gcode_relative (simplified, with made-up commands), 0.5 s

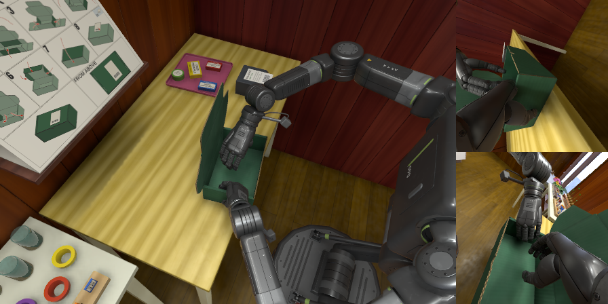R 511 16 98, 4 2 -100, 7 100 3, 38, tips 14 20 125, 21 74 126, 4 74 126, -12 74 121, -27 76 109. L 494 136 30, 55 3 -84, -8 100 -1, 5, tips 13 -44 124, 21 -65 125, 4 -63 125, -12 -62 122, -28 -62 110. Base. Camera 338 496 852, 24 -53 -81, -89 -46 4

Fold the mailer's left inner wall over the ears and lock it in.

T1 G91 G1 X22.6 Y-4.7 Z95.8 A4.4 B-2.2 C-8.7 S41.3
T2 G91 G1 X3.6 Y-0.7 Z0.1 A3.3 B0.2 C1.5 S0.3
T2 M100 (thumb) 1.1 -8.4 -5.9
T2 M100 (index) -0.8 7.2 -3.1
T2 M100 (middle) -0.2 4.9 -2.3
T2 M100 (ring) 0.0 1.9 -1.0
T2 M100 (little) 1.0 0.5 -1.0
